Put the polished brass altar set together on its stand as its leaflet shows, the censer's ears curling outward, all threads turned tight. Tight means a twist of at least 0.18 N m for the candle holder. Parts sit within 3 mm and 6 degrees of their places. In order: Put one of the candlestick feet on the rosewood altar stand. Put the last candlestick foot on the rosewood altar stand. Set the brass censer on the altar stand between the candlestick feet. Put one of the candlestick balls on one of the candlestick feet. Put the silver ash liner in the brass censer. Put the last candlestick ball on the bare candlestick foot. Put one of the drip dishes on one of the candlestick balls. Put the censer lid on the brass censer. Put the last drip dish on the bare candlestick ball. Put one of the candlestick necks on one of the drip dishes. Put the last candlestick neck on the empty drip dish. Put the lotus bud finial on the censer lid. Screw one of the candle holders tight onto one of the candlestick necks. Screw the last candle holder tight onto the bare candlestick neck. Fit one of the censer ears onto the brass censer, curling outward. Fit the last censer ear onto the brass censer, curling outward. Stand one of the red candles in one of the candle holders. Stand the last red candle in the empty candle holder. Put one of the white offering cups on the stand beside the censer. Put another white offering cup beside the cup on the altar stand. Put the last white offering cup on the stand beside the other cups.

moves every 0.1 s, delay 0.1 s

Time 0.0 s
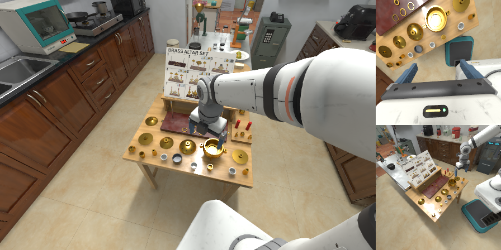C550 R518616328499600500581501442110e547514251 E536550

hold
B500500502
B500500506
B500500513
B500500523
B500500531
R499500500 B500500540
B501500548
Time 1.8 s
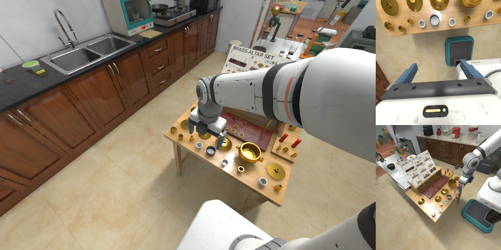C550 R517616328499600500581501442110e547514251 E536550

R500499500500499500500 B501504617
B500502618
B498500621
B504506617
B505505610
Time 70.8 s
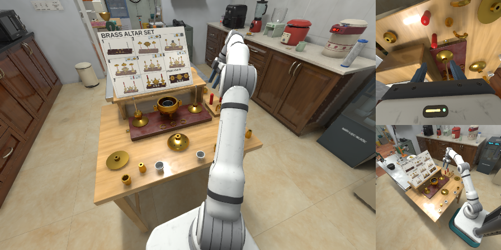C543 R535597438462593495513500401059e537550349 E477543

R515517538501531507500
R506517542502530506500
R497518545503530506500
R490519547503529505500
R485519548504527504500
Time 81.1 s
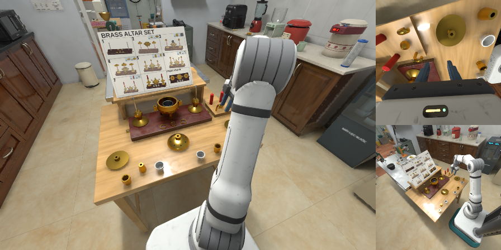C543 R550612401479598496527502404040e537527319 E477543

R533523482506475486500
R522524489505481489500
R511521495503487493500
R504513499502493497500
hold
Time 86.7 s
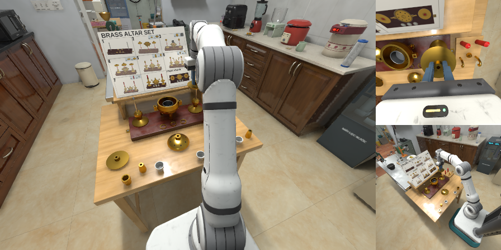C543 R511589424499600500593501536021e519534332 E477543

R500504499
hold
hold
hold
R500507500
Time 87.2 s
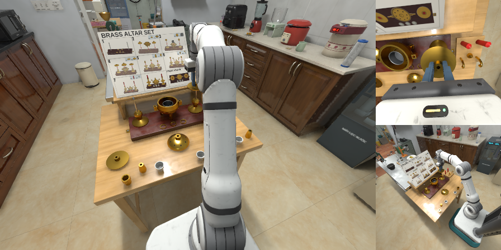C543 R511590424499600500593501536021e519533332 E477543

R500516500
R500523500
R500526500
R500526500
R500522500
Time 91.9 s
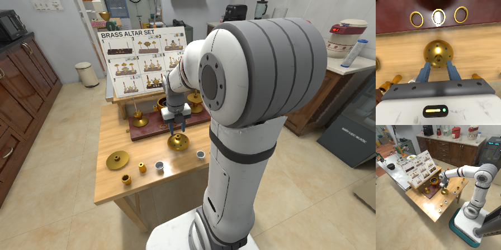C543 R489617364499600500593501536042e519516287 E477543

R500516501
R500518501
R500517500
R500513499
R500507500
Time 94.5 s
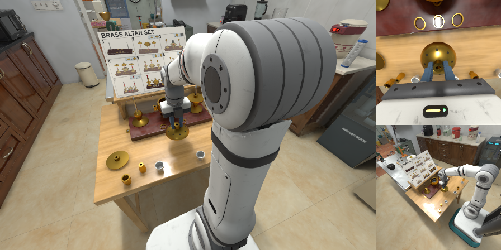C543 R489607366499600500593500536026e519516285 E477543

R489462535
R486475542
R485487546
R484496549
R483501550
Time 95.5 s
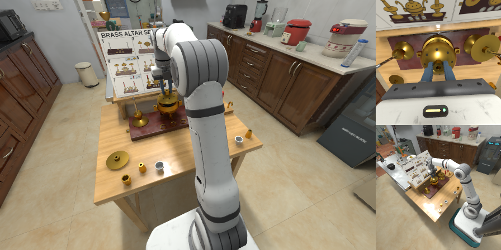C543 R474594409500600500593501536026e506529322 E477543

hold
R500499499
hold
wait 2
R500500500
R500502500
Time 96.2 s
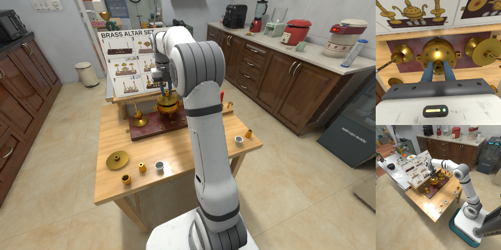C543 R474596410499600500593500536026e506529323 E477543

R501503499
R501503499
R500503500
R500504500
R500504500
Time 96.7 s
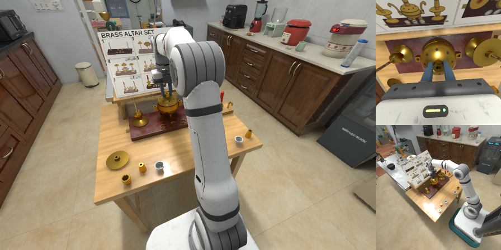C543 R474598410499600500593500536026e506530323 E477543

R500503500
R500503499
hold
hold
hold
R500499500
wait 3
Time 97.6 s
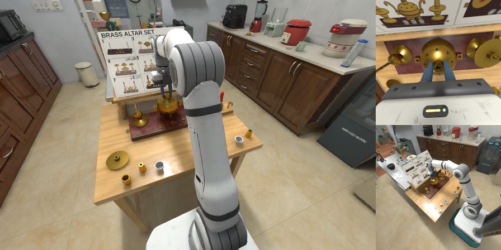C543 R474599410499600500593501536026e506530323 E477543

R500500500500500500514
hold
hold
hold
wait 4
R500492499
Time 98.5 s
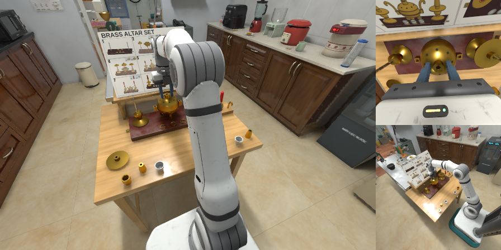C543 R474599410499600500593501536040e506530323 E477543

R500485499
R498481496
R494482491
R485488479
R477496467
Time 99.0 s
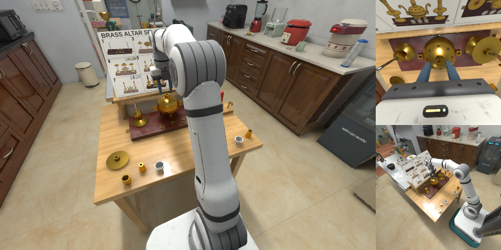C543 R473592408499600500593501536040e506528321 E477543

R472503459
R470507457
R470510457
R470510457
R470510457
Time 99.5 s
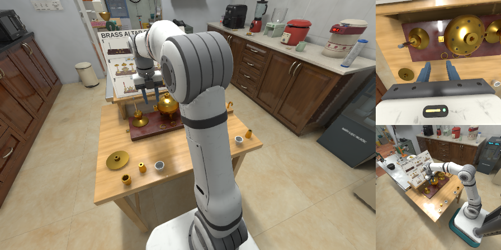C543 R458594387500600500593500536040e505523307 E477543

R470510457
R470511457
R471512458
R471514458
R471516459
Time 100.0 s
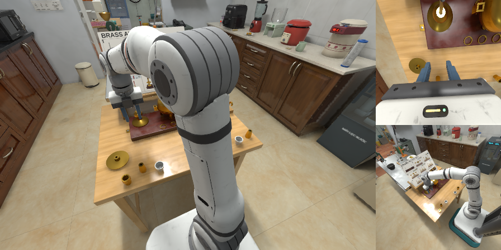C543 R441601361500600500593500536040e503520295 E477543

R472520460
R474525462
R477531467
R482534474
R489531484
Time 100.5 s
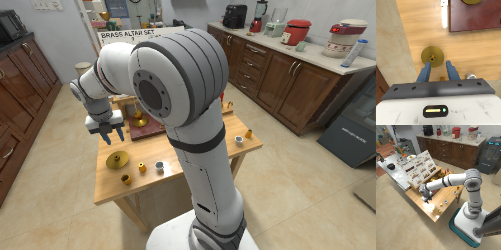C543 R427615341500600500593500536040e497521292 E477543

R495523493
R499512498
hold
hold
hold
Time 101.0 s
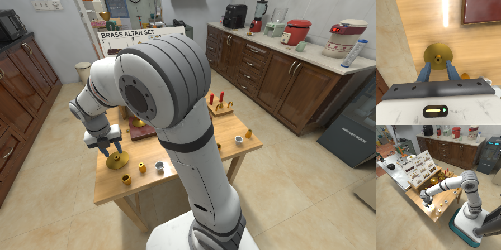C543 R425623338499600500593501536040e495521293 E477543

hold
R500505500
R500512500
R500517500
R500519500
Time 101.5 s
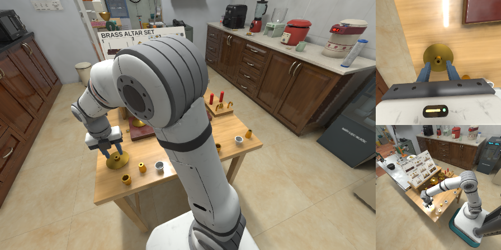C543 R425626338499600500593501536040e494522294 E477543

R500517500
R500512500
R500506500
R500502500
hold
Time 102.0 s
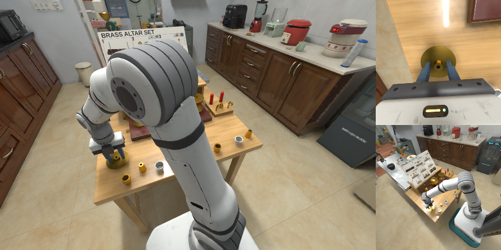C543 R425633338499600500593501536040e491523296 E477543

R500500500500500500460
R500500500
hold
hold
hold
hold
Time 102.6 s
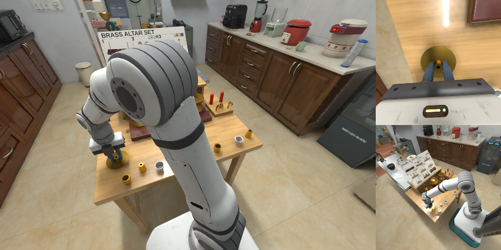C543 R425633338499600500593501536021e490523296 E477543

hold
hold
R500490500
R500479500
R501464502
R501453505
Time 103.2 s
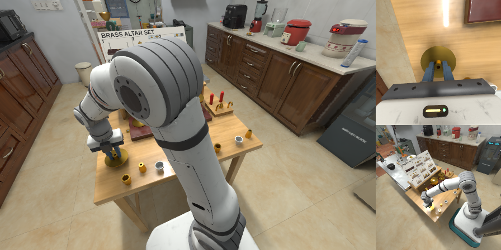C543 R425627338499600500593501536021e492523295 E477543

R502448511
R503448516
R505452524
R507455531
R508463539
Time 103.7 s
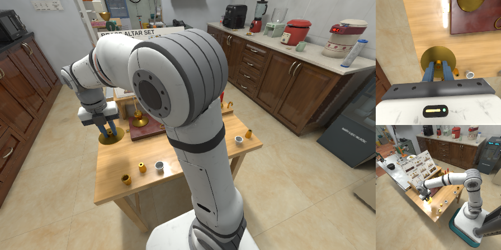C543 R427598349499600500593501536021e499520293 E477543

R509470544
R510478549
R511483551
R512486552
R512488552
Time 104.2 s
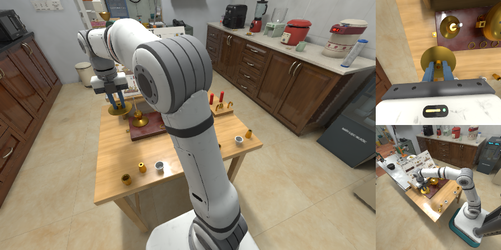C543 R432586372499600499593501536021e496523303 E477543

R510492550
R509496544
R507502529
R504508514
R501506504
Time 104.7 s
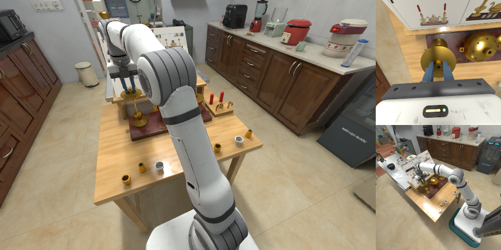C543 R437584394499600500593501536021e491531318 E477543

R500502501
hold
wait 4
R500501500
R500504500
R500505499
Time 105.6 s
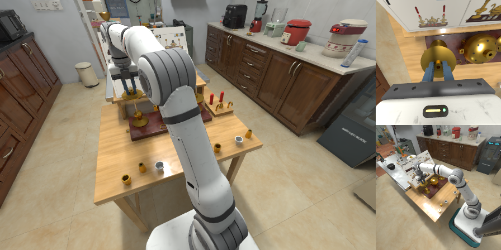C543 R437586395499600500593501536021e491532319 E477543

R500504499
R500503499
R500504500
R500504500
R500504500
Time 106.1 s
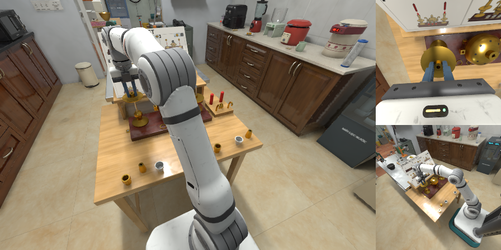C543 R437589395499600500593501536021e491532319 E477543

hold
hold
hold
R500508500
R500517500
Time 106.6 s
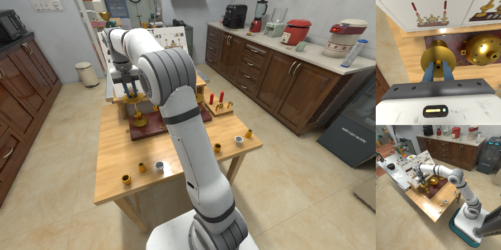C543 R437590395499600500593501536021e491532319 E477543

R500524500
R500526499
R500525499
R500522500
R500517500
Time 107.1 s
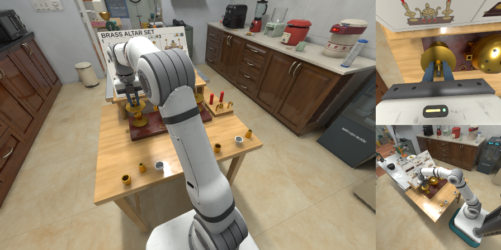C543 R437603395499600500593501536021e491532320 E477543

R500513500500500501515
R500506499
R500501499500500500500
hold
hold
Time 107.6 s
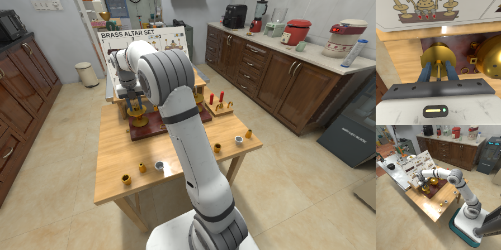C543 R437608395499600500593501536036e491533320 E477543

hold
R501492500
R501484499
R502481494
R503484486
R507493472
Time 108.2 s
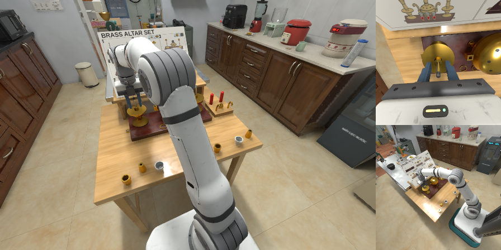C543 R437603394499600500593501536036e492532319 E477543

R510500459500500500503
R513506452
R513509451500500500504
R513511451
R513511451
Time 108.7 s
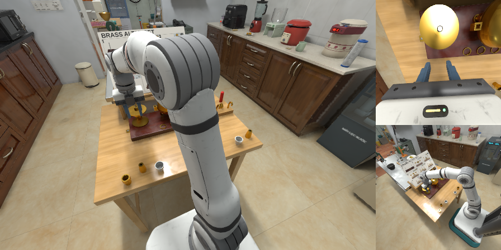C543 R442604373499600500593501536040e500522303 E477543

R513511451
R513511451
R513511451
R513512451499500500504
R512513453
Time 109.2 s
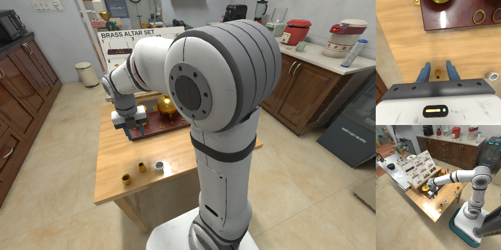C543 R450611344499600501593501536040e514516283 E477543

R511514457
R508515469
R505514482
R502509492
hold
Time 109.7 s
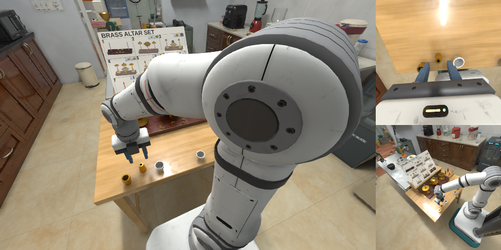C543 R455618327499600500593501536044e520516277 E477543

hold
hold
hold
R500509500
R500519500
R499528500
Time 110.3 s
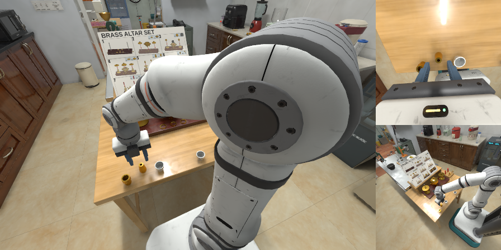C543 R455621327499600500593501536044e518516278 E477543

R500531500
R500528500
R500520500
R500510500
hold
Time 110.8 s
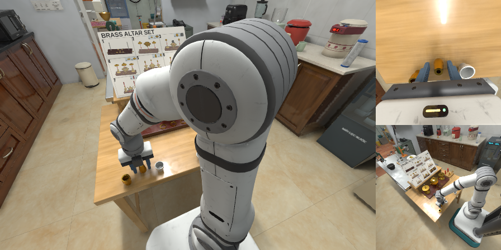C543 R455634327499600500593501536044e512516283 E477543

hold
R500500500500500500460
R500500500500500500460
R500500500500500500460
R500499500500500500461
hold
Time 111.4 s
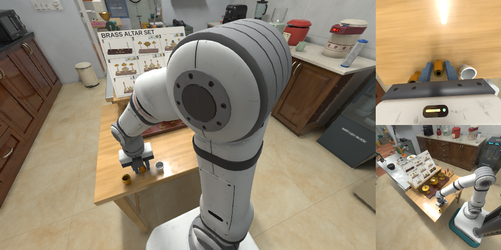C543 R455635327499600500593501536030e512517284 E477543

hold
R500500500
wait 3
R500492500
R500483502
R497474512
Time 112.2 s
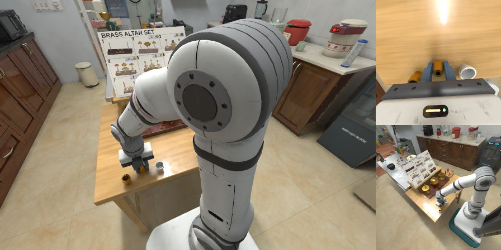C543 R455634327499600500593501536028e513516283 E477543

R494469523
R491469533
R490471538
R489472542
R490473542
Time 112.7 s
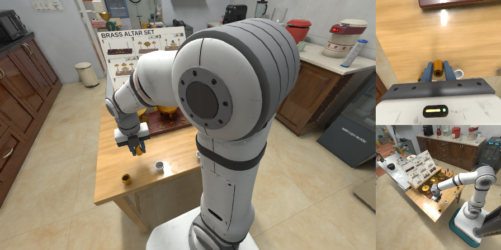C543 R451618340499600499593501536028e513517285 E477543

R489473542501500500500
R489473542
R489473542
R489474542
R489474542
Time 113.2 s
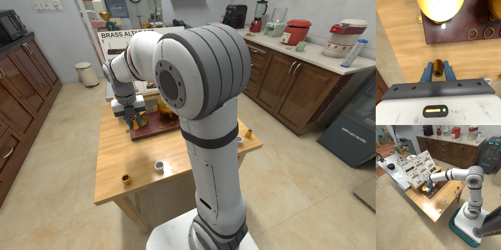C543 R445602365499600500593501536028e503520298 E477543

R489473542
R489473542
R489475541
R490480537
R492487531
